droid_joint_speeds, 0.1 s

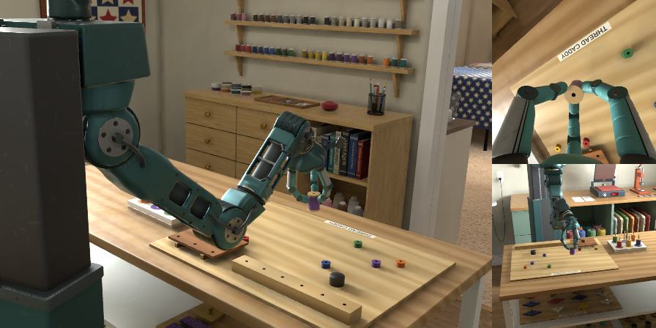R joints 22 43 94 21 -80 153, 654 -188 950, 34 -11 -93, -93 -17 -32, 26, tips 0 -21 151, 19 11 152, -19 11 152. Torso joints 566. Base. Camera -633 -582 1404, 88 39 -27, 42 -91 2

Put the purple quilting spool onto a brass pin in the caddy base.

[-0.36, -0.08, 0.37, 0.02, -0.31, 0.10, 0.92, 0.000, 0.000, 0.000, 0.000, 0.000, 0.000, 0.000, 0.000, 0.000, 0.000, 0.000, 0.000, 0.00]
